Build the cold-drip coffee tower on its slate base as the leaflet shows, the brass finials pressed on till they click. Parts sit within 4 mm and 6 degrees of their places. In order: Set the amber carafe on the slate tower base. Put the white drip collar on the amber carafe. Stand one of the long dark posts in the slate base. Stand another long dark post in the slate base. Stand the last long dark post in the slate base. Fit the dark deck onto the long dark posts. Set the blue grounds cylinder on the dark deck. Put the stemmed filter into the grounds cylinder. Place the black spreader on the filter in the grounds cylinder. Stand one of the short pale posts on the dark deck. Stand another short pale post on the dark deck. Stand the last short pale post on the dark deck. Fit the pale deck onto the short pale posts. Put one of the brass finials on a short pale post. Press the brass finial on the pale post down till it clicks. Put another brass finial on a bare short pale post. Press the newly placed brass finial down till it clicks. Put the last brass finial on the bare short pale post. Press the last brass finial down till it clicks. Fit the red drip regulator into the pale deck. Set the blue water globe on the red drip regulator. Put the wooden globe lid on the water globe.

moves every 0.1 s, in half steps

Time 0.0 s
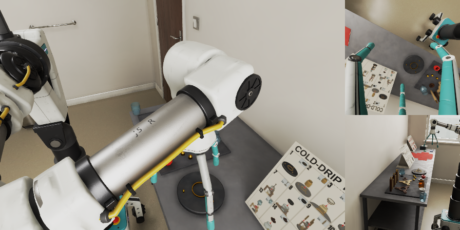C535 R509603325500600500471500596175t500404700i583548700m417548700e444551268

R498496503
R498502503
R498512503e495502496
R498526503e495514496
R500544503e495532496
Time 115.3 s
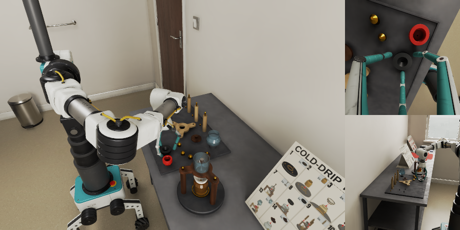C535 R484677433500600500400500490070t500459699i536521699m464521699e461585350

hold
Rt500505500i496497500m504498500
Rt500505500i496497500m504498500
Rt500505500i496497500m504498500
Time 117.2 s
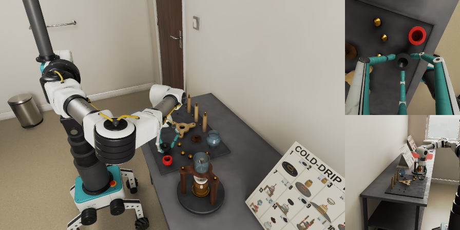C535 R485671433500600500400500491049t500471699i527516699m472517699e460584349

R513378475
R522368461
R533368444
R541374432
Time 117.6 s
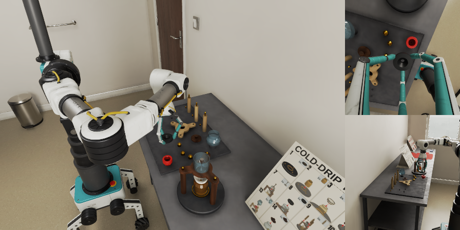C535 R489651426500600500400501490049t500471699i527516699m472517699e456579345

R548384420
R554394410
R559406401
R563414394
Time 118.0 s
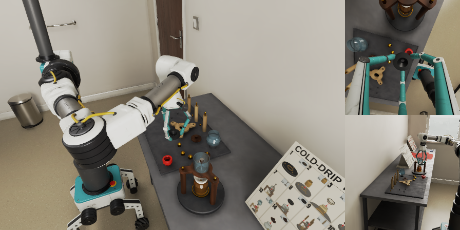C535 R498636413500600500400500490049t500471699i527516699m472517699e449577340

R567424389
R567428386
R568432385
R568436385e490488494
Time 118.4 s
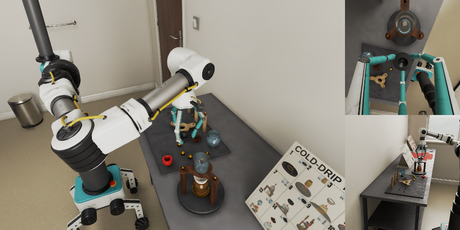C535 R509625395500600501400500490049t500471699i527516699m472517699e445576337

R569444386e495488496
R565458391i474486492e500490497
R555488406e500498497
R542516428e497502497
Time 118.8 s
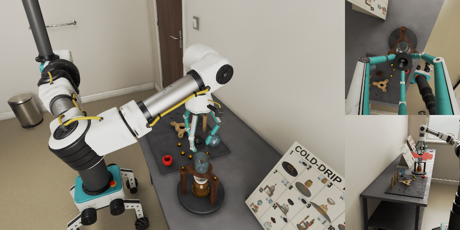C535 R519620379500600501400500490049t500471699i527516699m472517699e445574337

R524532455
R511536478
R504530493
R498522499
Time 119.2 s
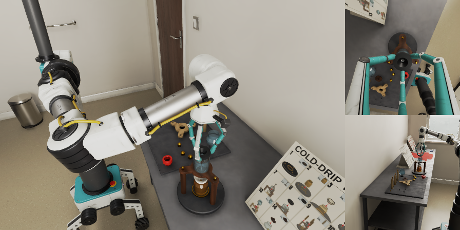C535 R521625374500600500400500490049t500471699i527516699m472517699e444575336

hold
hold
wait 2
R497498503
R497500503
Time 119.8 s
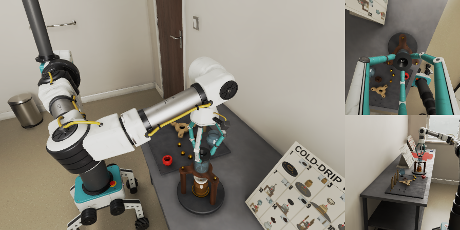C535 R521627374500600500400500490049t500471699i527516699m472517699e443575336

R497504503
R496508502
R496512502
R496514502
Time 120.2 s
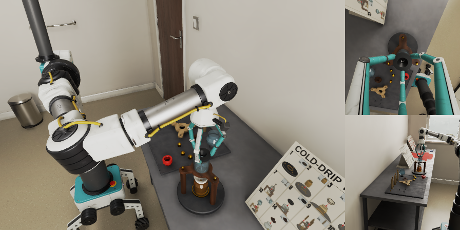C535 R521628375500600500400500490049t500471699i527516699m472517699e443575336

R496514502
hold
hold
hold
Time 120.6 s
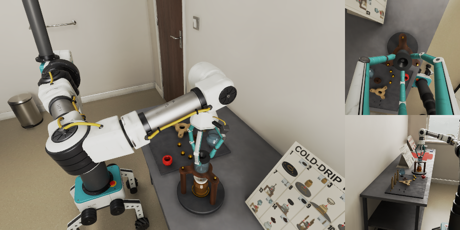C535 R521630375500600500400500490049t500471699i527516699m472517699e443576336

hold
R499498502t500512497i483491495m518489495
Rt500503499i496498499m504497499
Rt500499500i501500500m499500500
Rt500499500i501500500m499501500
Rt500498500i501501500m499501500
R496498502t500498500i502501500m498501500
Rt500493500i506503500m494503500
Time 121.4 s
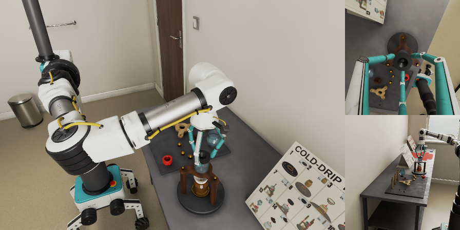C535 R521630375500600500400500490055t500468699i529517699m469518699e443576336

Rt500493500m495503500
Rm498501500
Rt500498501
R499492502t500496501i503502500m498501500
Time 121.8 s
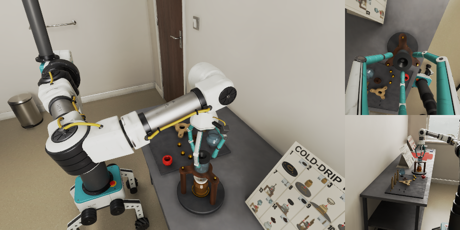C535 R521631375500600500400500490067t500460699i535520699m465520699e443576336

R497480503
R498464509t500504500i496498500m503498500
R501446527t500512500i490494500m509495500
R506440552t500512500i490494500m510494500
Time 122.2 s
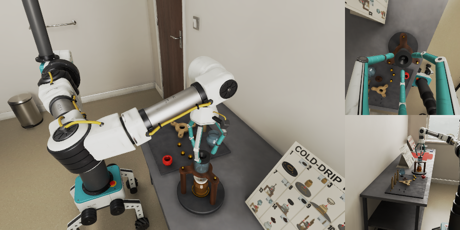C535 R522625376500600500400500490055t500467700i529517699m470517699e444575336

R512450586499500502500t500512500i490494500m510494500
R517468613t500505500i496498500m504498500
R519486633t500504500i496498500m504498500e572482555
R521500643t500502500
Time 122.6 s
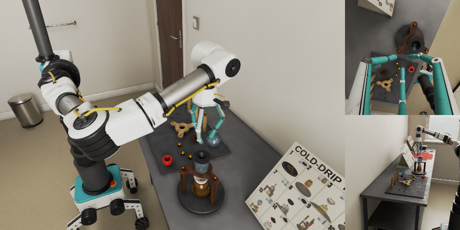C535 R524621393499600499400499490038t500475700i522513699m477513699e453573343

R520508644t500508498i491494498m509494498
R522512646t500501500i499499500m502499500
R520514644t500498501
R522514646t500496501
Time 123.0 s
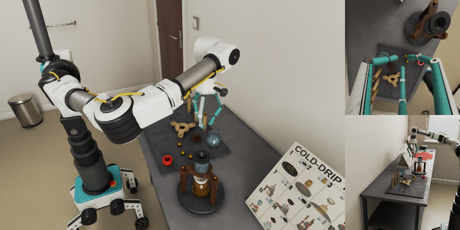C535 R528623415499600499400499490033t500477700i520512699m480512699e464571354

R522514646
R522514646501500498500e565494591
R522514646e563496597
R520514644e559494601
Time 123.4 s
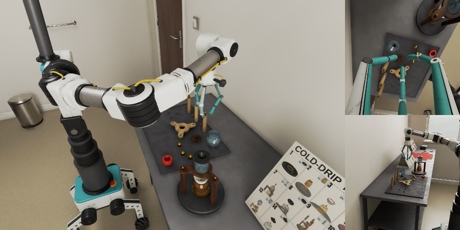C535 R532626437499600499400499490034t500476700i521512699m480512699e475570368

R520516644e555498606
R521522643
R521530640
R519542628
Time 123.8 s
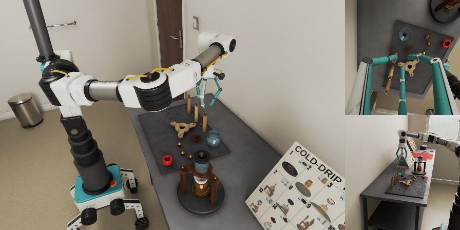C535 R535629459499600499400499490034t500476700i521512699m480512699e483569385

R514558605
R508566575
R504560542
R500548518
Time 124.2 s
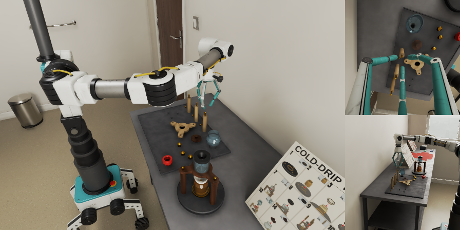C535 R537639470500600499400500491034t500476700i521512699m480512699e487573397

R498530509
R497518503
hold
R497502500
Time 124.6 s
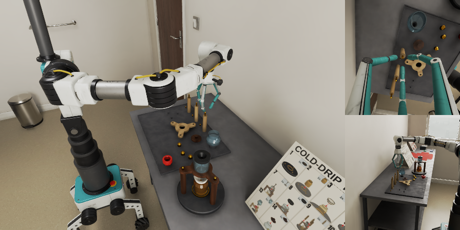C535 R537642471500600500400500490034t500476700i521512699m480512699e487575397

R497500500
hold
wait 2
R496514502
R496532502
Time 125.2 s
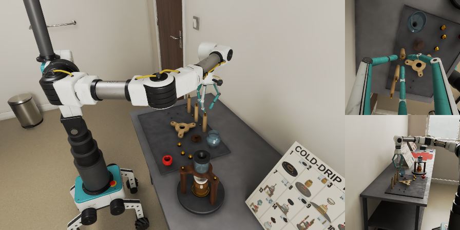C535 R537643471500600500400500490034t500476700i521512699m480512699e487575397

R496554499
R497566500
R497562500
R496548502
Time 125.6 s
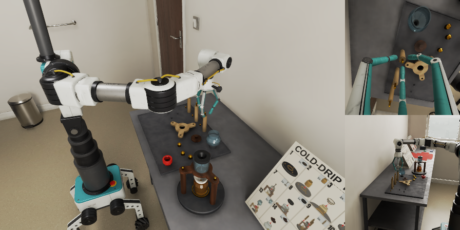C535 R537652471500600500400500490034t500476700i521512699m480512699e487580397

R497532500
R497518500
R497510500
hold
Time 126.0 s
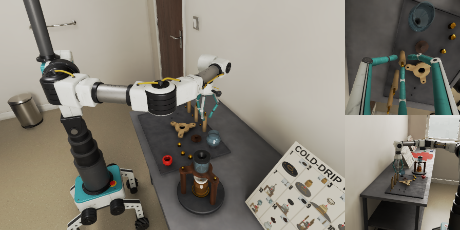C535 R537656470500600500400500490034t500476700i521512699m480512699e487582397

hold
Rt500503500i498499500m501499500
Rt500505500i496498500m503498500
Rt500505500
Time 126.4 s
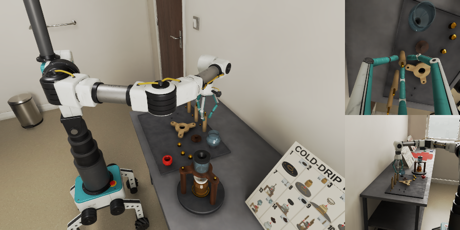C535 R537657471500600500400500490028t500480700i518510699m482511699e487582397

Rt500505500i496498500m503498500
Rt500505500i496498500m503498500
Rt500505500m503498500
Rt500505500i497498500m503498500
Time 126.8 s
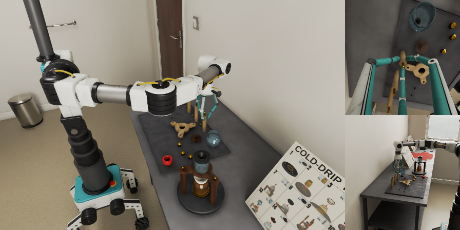C535 R537657471500600500400500490020t500486700i514509699m485509699e487582397

Rt500501500i500499500m500500501
Rt500507497i492495497m508495497
Rt500513495i483490493m517490493
Rt500517493i477487490m523487490
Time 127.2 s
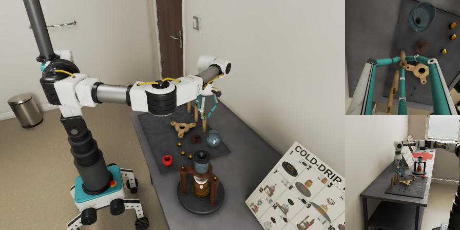C535 R537657471500600500400500490016t500488699i513508699m486508699e487582397

hold
hold
R497482500
R497466500
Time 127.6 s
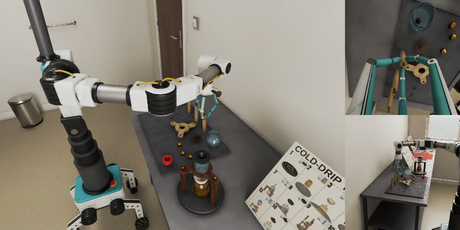C535 R537656471500600500400500490016t500489698i513508699m486508699e487582397

R497438500
R496418499
R496398486
R494388466
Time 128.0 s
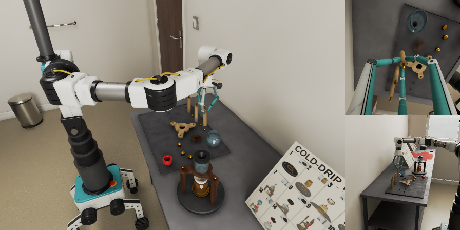C535 R537644470500600500400500490016t500489698i513508699m486508699e487577396

R493392437
R492400410
R490416387e468466416
R489428373t500514495i478488490m523488490
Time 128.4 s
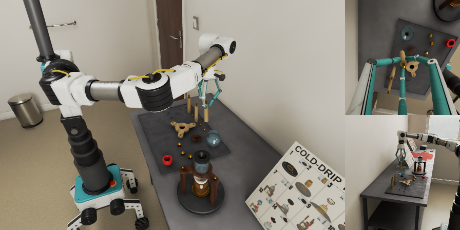C535 R536630456500600500400500491016t500489698i513508699m486508699e484571387

R487436369
R487440366
R487442366
R488442365
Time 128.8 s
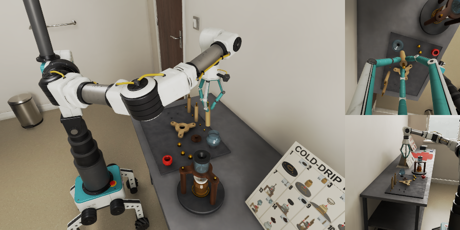C535 R535622438500600500400500490016t500489698i513508699m486508699e477568372

R488442365
R489442366i477489490
R487442366
R487442366
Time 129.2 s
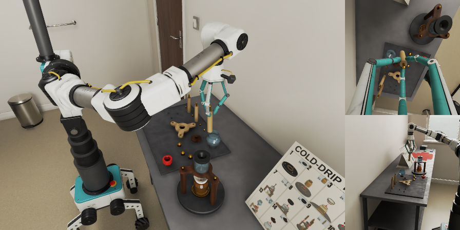C535 R534612414500600500400500490016t500489698i513508699m486508699e469567361

R487442366
R487442366
R487442366
R488442365e455486460
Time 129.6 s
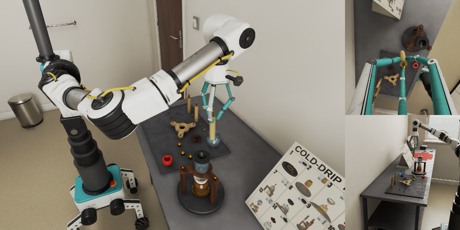C535 R533605396500600500400500491016t500489698i513508699m486508699e462566352

R488444365t500513496m524489490e457476464
R488450365e457472467
R487464369e454476467
R488484378e462486471
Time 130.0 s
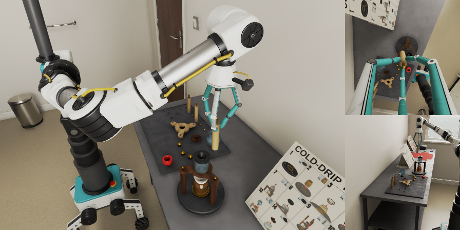C535 R531597373500600500400500490016t500489699i513508699m486508699e455562347

R488518402
R492550431
R494574461
R497584482
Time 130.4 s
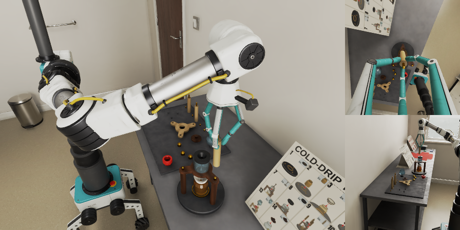C535 R531605361500600500400500490016t500489699i513508699m486508699e450564342

R497574495
R497556500
R496536502
R496522502
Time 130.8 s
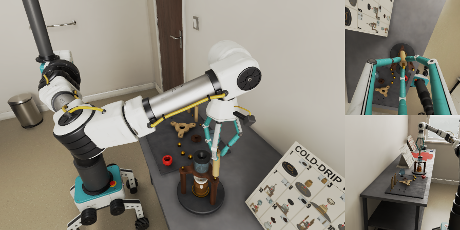C535 R531614361500600500400500490016t500489699i513508699m486508699e448568340

hold
hold
hold
Ri477490490m525489489
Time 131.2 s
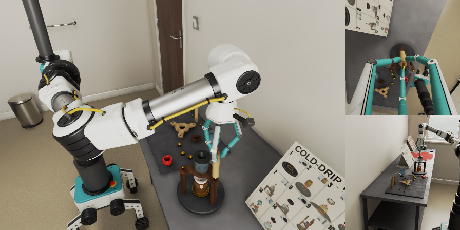C535 R531615361500600500400500490016t500489699i513508699m486508699e448568340

hold
hold
Rm524490490
hold
hold
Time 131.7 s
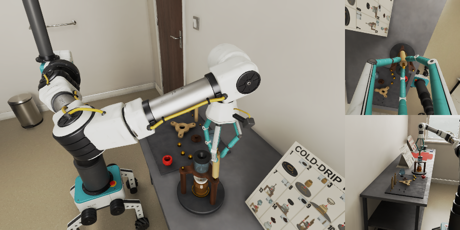C535 R531615361500600500400500490016t500489698i513508699m486509699e448569340

R497494503
hold
hold
R497498503502500501500
R503502503501500506500
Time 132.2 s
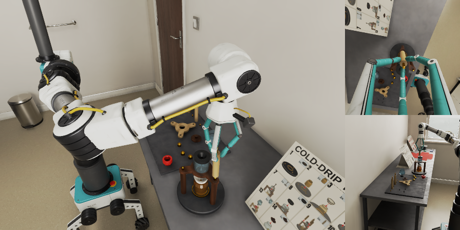C535 R531615361500600500400500491016t500489698i513508699m486509699e448568340

R503506503
R503508503
R500510503
R499512502499500502500
